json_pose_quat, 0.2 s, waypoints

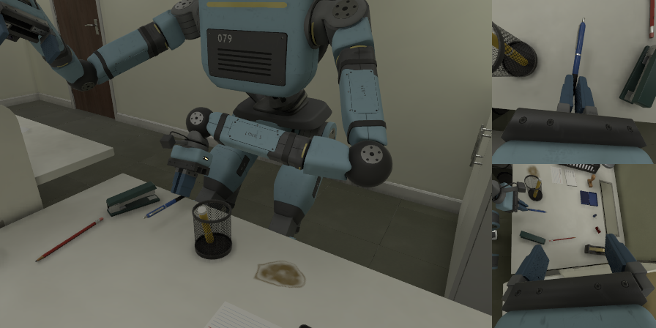R 670 -175 406, 26 73 -64, 90 5 43, 94. L 526 84 78, 58 7 -81, -7 -99 -14, 8. Camera 1038 608 486, -75 -50 -43, -55 83 0
{"right": {"position": [0.670, -0.175, 0.406], "rotation": [0.135, -0.557, -0.713, -0.405], "gripper": 0.094}, "left": {"position": [0.526, 0.084, 0.078], "rotation": [0.057, -0.949, 0.055, -0.305], "gripper": 0.008}}

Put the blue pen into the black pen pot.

{"left": {"position": [0.529, 0.089, 0.096], "rotation": [0.097, -0.942, 0.121, -0.297], "gripper": 0.000}}
